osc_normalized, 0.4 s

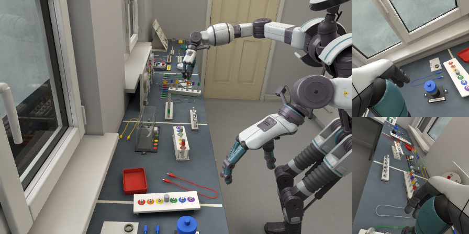R 722 -471 148, 2 5 -100, 36 93 5, 28, tips 21 33 153, 34 82 155, 9 82 155. L 489 674 308, 0 0 -100, -90 -44 0, 119, tips 22 14 152, 30 -130 154, 6 -130 154. Base. Camera 643 1279 777, 8 -88 -48, -99 -11 4

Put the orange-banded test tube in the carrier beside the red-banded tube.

[0.005, -0.123, -0.068, -0.002, 0.003, 0.047, 0.52, 0.000, 0.000, 0.000, 0.000, 0.000, 0.000, 0.000, 0.000, 0.000, 0.000, 0.000, 0.000, 0.000, 0.000, 0.000, -1.00, 0.000, 0.000, 0.000, 0.000, 0.000, 0.000, 0.000, 0.000, 0.000, 0.000, 0.000, 0.000]
